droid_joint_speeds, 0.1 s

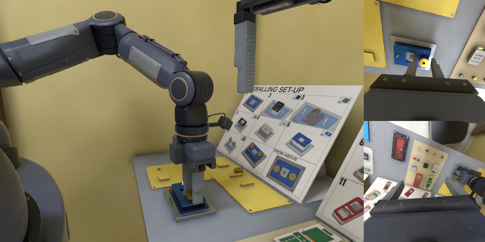R joints 8 -4 -2 110 -21 71 -4, 336 -335 1078, 0 0 -100, 0 100 0, 110. L joints -15 71 37 88 -63 62 -117, 410 -111 845, 1 0 -100, -32 -95 0, 34. Torso joints 534. Base. Camera 125 -402 1078, 65 74 -18, 75 -67 -2

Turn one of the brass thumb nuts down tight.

[0.00, 0.00, 0.00, 0.00, 0.00, 0.00, 0.00, 0.00, -0.08, -0.09, -0.16, 0.03, 0.15, -0.15, 1.00, 0.64, 0.000, 0.000, 0.000, 0.00]
